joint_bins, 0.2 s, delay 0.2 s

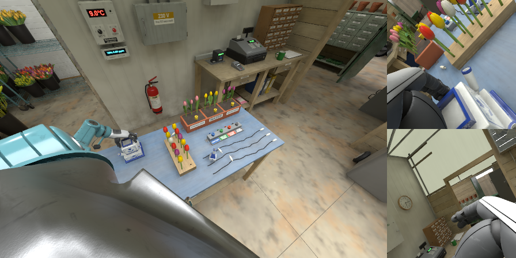R joints 95 50 -38 126 -127 78 -61, 435 -153 854, 57 79 -22, 81 -51 27, 96, tips 15 -12 123, 21 106 124, 4 106 125. L joints -6 46 33 39 85 -69 -102, 237 645 114, 4 6 -100, -89 46 -1, 75, tips 14 -2 125, 21 -92 127, 4 -91 125. Torso joints 523. Base. Head 34 49. Camera 83 45 777, 55 37 -75, 56 -83 0

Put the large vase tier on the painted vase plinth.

128 128 128 128 128 128 128 255 128 128 128 128 128 128 128 128 128 128 128 128 128 128 128 128 197 128 140 128 128 123 127 128 121 128 128 128 128 128 128 128
